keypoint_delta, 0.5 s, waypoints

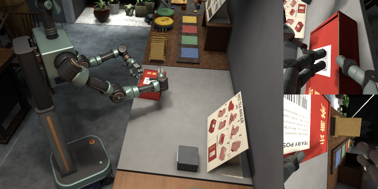R 121 1113 1461, -1 37 93, -3 -93 37, 90, tips 0 -54 145, 12 53 147, -12 54 146. L -35 1143 1490, 53 51 -67, -57 81 17, 16, tips 0 18 145, 12 -16 146, -12 -16 146. Base. Camera 2054, -1 67 75, 100 1 0

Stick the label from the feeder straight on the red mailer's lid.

R486498503504520491505482508t500479495i500500500m500500500 L473567508525475498514478502t500500500i500500500m500500501 B500500500
